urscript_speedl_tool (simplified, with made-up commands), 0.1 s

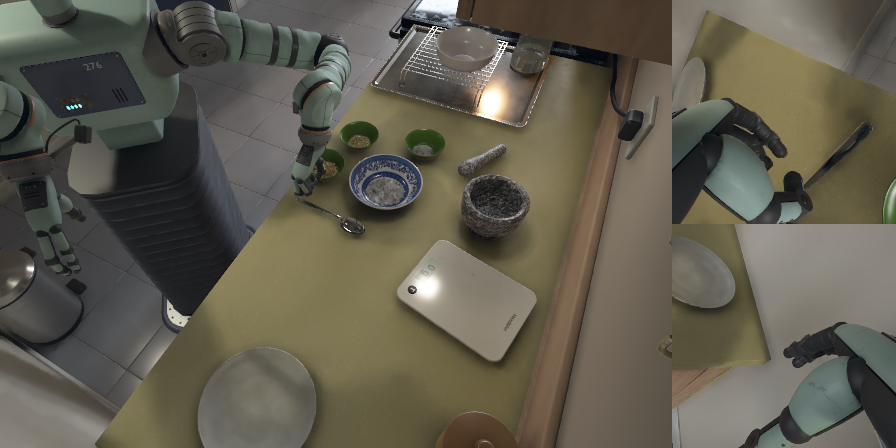R -434 536 367, 0 100 0, 22 0 -98, 81, tips 13 -10 103, 18 89 104, 3 90 105. L -79 695 602, 26 96 8, 56 -22 80, 8, tips 15 -24 90, 15 -54 91, 5 -37 62. Camera 771, -4 81 58, 100 5 0

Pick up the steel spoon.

right: speedl(in_tool([0.000, 0.000, 0.000, 0.00, 0.00, 0.00]), a=5)
right: rq_move(0)
right: set_thumb([0.000, 0.000, 0.000])
right: set_index([0.000, 0.000, 0.000])
right: set_middle([0.000, 0.000, 0.000])
left: speedl(in_tool([0.000, 0.000, 0.000, 0.00, 0.00, 0.00]), a=5)
left: rq_move(229)
left: set_thumb([0.000, 0.000, 0.000])
left: set_index([0.000, 0.000, 0.000])
left: set_middle([0.000, 0.000, 0.000])
